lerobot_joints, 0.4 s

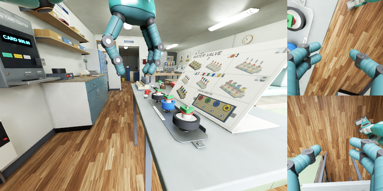R joints 94 118 -64 125 119 -99 -113, 269 -408 232, 1 0 -100, -82 57 -1, 49, tips 0 -34 146, 12 33 147, -12 33 147. L joints 94 87 -61 132 -66 93 -125, 310 242 186, 0 -1 -100, -97 23 -1, 50, tips 0 34 146, 12 -33 147, -12 -32 146. Torso joints 483. Base. Camera 172 68 185, 66 70 -28, 73 -68 0
{"right_j1.pos": 93.7, "right_j2.pos": 118.3, "right_j3.pos": -63.7, "right_j4.pos": 124.8, "right_j5.pos": 118.7, "right_j6.pos": -98.9, "right_j7.pos": -113.3, "right_grip.pos": 39, "right_thumb_x.pos": 0.0, "right_thumb_y.pos": -33.8, "right_thumb_z.pos": 145.8, "right_index_x.pos": 11.5, "right_index_y.pos": 32.7, "right_index_z.pos": 146.8, "right_middle_x.pos": -11.5, "right_middle_y.pos": 32.7, "right_middle_z.pos": 146.8, "left_j1.pos": 94.3, "left_j2.pos": 87.2, "left_j3.pos": -60.7, "left_j4.pos": 131.9, "left_j5.pos": -66.0, "left_j6.pos": 93.4, "left_j7.pos": -124.8, "left_grip.pos": 39, "left_thumb_x.pos": 0.0, "left_thumb_y.pos": 34.1, "left_thumb_z.pos": 145.9, "left_index_x.pos": 11.5, "left_index_y.pos": -32.9, "left_index_z.pos": 147.0, "left_middle_x.pos": -11.5, "left_middle_y.pos": -32.3, "left_middle_z.pos": 146.1, "t1.pos": 482.7, "forward.pos": 0.0, "left.pos": 0.0, "turn_left.pos": 0.0}

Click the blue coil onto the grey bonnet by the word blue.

{"right_j1.pos": 93.7, "right_j2.pos": 118.2, "right_j3.pos": -63.8, "right_j4.pos": 124.8, "right_j5.pos": 118.7, "right_j6.pos": -98.8, "right_j7.pos": -113.3, "right_grip.pos": 40, "right_thumb_x.pos": 0.0, "right_thumb_y.pos": -34.9, "right_thumb_z.pos": 145.7, "right_index_x.pos": 11.5, "right_index_y.pos": 33.1, "right_index_z.pos": 146.9, "right_middle_x.pos": -11.5, "right_middle_y.pos": 33.1, "right_middle_z.pos": 146.9, "left_j1.pos": 94.3, "left_j2.pos": 87.1, "left_j3.pos": -60.7, "left_j4.pos": 131.8, "left_j5.pos": -66.0, "left_j6.pos": 93.5, "left_j7.pos": -124.8, "left_grip.pos": 39, "left_thumb_x.pos": 0.0, "left_thumb_y.pos": 34.0, "left_thumb_z.pos": 146.0, "left_index_x.pos": 11.5, "left_index_y.pos": -33.2, "left_index_z.pos": 147.0, "left_middle_x.pos": -11.5, "left_middle_y.pos": -32.5, "left_middle_z.pos": 146.1, "t1.pos": 482.7, "forward.pos": 30.6, "left.pos": -67.4, "turn_left.pos": 11.7}
